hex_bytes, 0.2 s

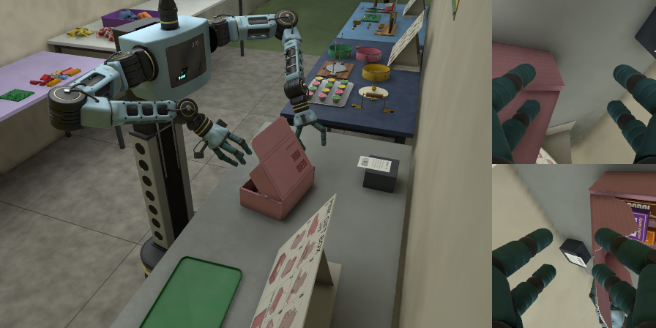R -35 663 1003, 72 69 -8, -48 58 66, 34, tips 19 -25 131, 19 25 131, -19 25 131, -19 -25 131. L 230 787 1262, 29 84 -46, 93 -36 -7, 64, tips 18 41 131, 19 -40 131, -19 -40 131, -19 40 131. Base. Camera 919, -2 57 82, 100 3 0

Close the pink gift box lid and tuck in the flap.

6407D47BA74383F6E5B1A8008008008008008008008008008008008007888E688D8E78CD9476BD800800800800800800800800800800800800800800800
